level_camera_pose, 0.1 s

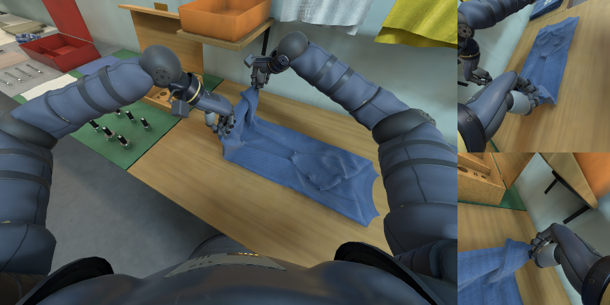R 108 339 554, -4 99 14, -26 -15 95, 0, tips 16 44 122, 21 57 125, 4 56 124, -13 52 122, -27 55 109. L -24 339 317, 0 100 0, -96 0 -27, 0, tips 16 -43 122, 21 -58 125, 4 -59 125, -12 -54 122, -28 -56 110. Base. Head -3 54. Camera 1292, 0 81 58, 100 0 0
R527585388496599514474485595000t500500500i500500500m500500500r500500500l500500500 L494585329500600500404500473000t500500500i500500500m500500500r500500500l500500500 B500500500 E500500

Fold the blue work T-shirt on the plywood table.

R529584388t501509496i499491497m500499499r500501500 L495584328500600500404500473000t500491497i500508497m500504498
